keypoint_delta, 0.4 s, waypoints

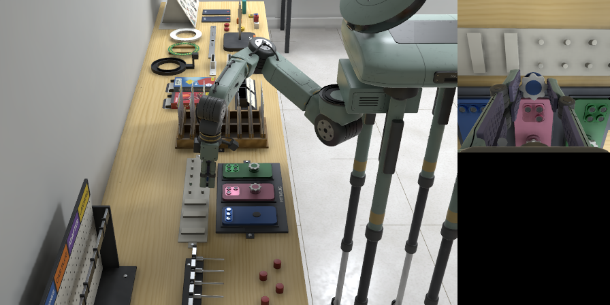R -72 1045 1429, -8 100 1, 0 -1 100, 36. Base. Camera 1120, 0 55 83, 100 1 0

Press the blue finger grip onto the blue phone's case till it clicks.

R601505422502500508501501490
